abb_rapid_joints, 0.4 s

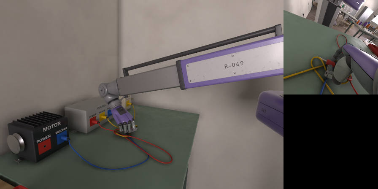R joints 24 74 253 2 -112 -158, 578 -254 0, -13 -15 -98, -75 67 -1, 0, tips 18 34 104, 19 58 104, 7 33 78, -8 29 71, -17 30 62. Torso joints 691. Base. Camera 423 432 348, 14 -96 -22, -99 -15 3
MoveAbsJ [24.0,74.5,253.5,2.2,-112.5,-158.3], vmax, fine, tool0;
g_MoveTo 0.0;
Set_thumb [18.1,34.4,104.3];
Set_index [18.8,58.5,104.0];
Set_middle [6.9,32.9,78.2];
Set_ring [-8.4,29.5,71.1];
Set_little [-16.6,30.4,61.6];
Set_torso [691.1];
Set_base [0.0,0.0,0.0];

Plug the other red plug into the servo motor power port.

MoveAbsJ [23.8,76.0,241.4,2.1,-112.3,-157.7], vmax, fine, tool0;
g_MoveTo 0.5;
Set_thumb [19.1,50.4,94.5];
Set_index [22.3,42.9,92.7];
Set_middle [6.9,31.7,71.8];
Set_ring [-8.3,28.3,65.0];
Set_little [-15.9,31.0,57.9];
